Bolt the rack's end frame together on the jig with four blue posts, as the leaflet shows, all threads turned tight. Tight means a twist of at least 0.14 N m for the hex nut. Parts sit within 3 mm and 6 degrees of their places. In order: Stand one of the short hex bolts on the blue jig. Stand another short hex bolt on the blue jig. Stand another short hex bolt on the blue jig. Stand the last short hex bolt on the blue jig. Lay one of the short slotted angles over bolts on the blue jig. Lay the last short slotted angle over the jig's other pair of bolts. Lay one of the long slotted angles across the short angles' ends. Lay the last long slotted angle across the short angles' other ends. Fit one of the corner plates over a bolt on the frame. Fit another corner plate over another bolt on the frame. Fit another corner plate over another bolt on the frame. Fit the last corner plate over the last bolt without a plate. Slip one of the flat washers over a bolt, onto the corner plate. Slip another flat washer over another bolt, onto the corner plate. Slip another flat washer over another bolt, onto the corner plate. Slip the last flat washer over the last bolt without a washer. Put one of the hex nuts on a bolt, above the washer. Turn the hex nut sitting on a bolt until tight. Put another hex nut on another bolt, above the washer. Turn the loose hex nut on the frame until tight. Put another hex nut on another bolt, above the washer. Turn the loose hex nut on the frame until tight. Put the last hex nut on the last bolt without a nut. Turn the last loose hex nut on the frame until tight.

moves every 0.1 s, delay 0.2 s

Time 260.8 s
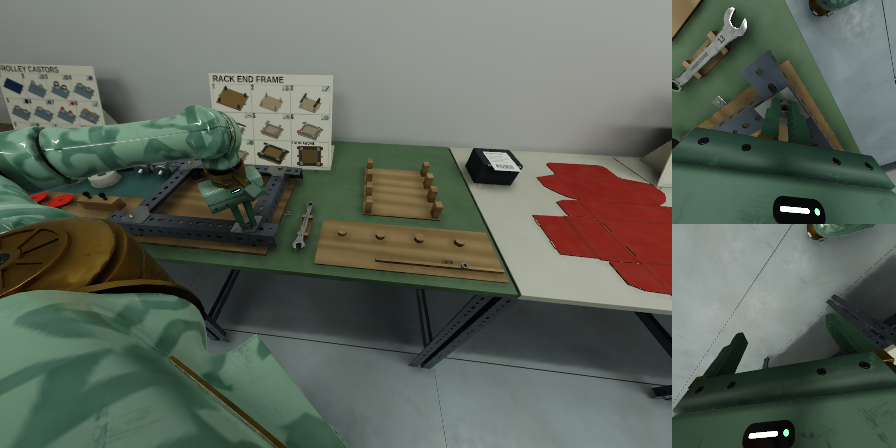C546 R619566193500600499427500568110e583505131 L449600341500600500415500447012e384543307 E542546

L499500500500554501500
L499500500500556501500e502506502
L499500500500556501500
L499500500500555501500e499507500
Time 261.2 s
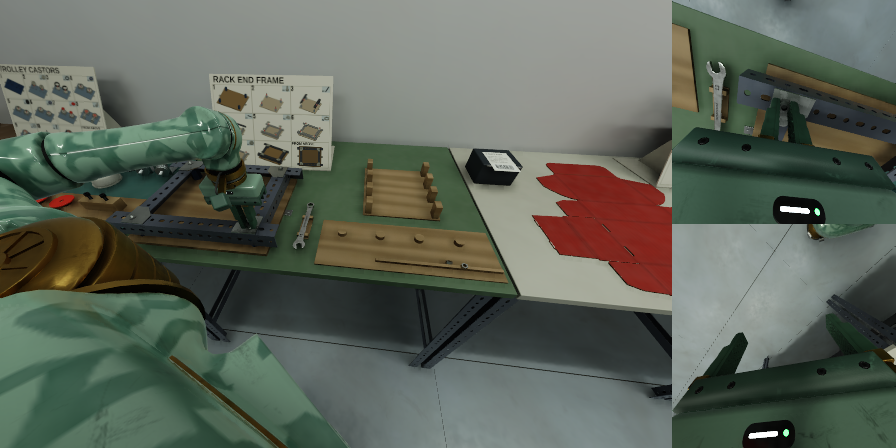C546 R620567193500600499427500568110e583505131 L449600341500600500401500515012e384545307 E542546

L499500500501556501500
L499500500501556500500
L498500500500556501500e500506500
L498500500500556501500
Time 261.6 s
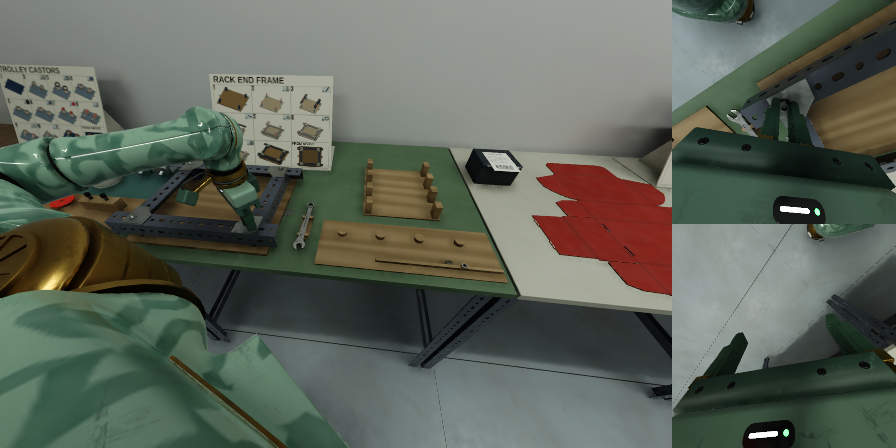C546 R620567193500600499427500568110e583506132 L449600341500600500443500582012e385547307 E542546

L498500500501555501500e501507501
L498500500501555501500
Re500499500 L498500500501556501500e501508500
L498500501500556501500
